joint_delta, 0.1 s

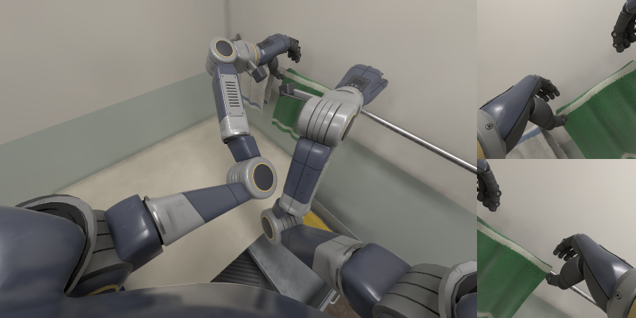R joints -37 44 14 119 -64 -81 12, 517 -214 1285, 58 -40 -71, 58 -41 71, 44, tips 15 17 124, 21 77 125, 4 77 125, -12 77 122, -28 79 110. L joints -42 74 54 76 12 -78 -58, 652 -67 1285, 45 -55 -70, -46 54 -71, 44, tips 15 -17 125, 21 -76 125, 4 -77 125, -12 -77 122, -28 -79 109. Torso joints 675. Base. Head 9 54. Camera 106 11 1526, 57 9 -81, 15 -99 0

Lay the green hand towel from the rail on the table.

R510490508489514517513500t500499500i500500500m500500500r500500500l500500500 L500486514486535530471499t500500500i500500500m500500500r500500500l500499500 B500500500
